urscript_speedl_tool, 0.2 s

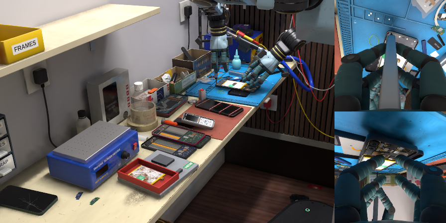R 277 601 1544, -71 70 6, -8 0 -100, 15, tips 19 -15 131, 19 15 131, -19 15 131, -19 -15 131. L 179 562 1587, 7 100 -5, 28 3 96, 7, tips 19 13 131, 19 -10 131, -19 -5 130, -19 5 130. Base. Camera 645, -2 42 91, 100 5 0

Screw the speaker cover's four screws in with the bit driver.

speedl(in_tool([0.000, 0.000, 0.000, 0.00, 0.00, 0.00]), a=5) # right
rq_move(212) # right
set_thumb([0.000, 0.000, 0.000]) # right
set_index([0.000, 0.000, 0.000]) # right
set_middle([0.000, 0.000, 0.000]) # right
set_ring([0.000, 0.000, 0.000]) # right
speedl(in_tool([0.006, 0.041, 0.000, -0.19, -0.06, -2.20]), a=5) # left
rq_move(255) # left
set_thumb([0.000, 0.000, 0.000]) # left
set_index([0.000, 0.000, 0.000]) # left
set_middle([0.000, 0.000, 0.000]) # left
set_ring([0.000, 0.000, 0.000]) # left
set_base([0.000, 0.000, 0.00])
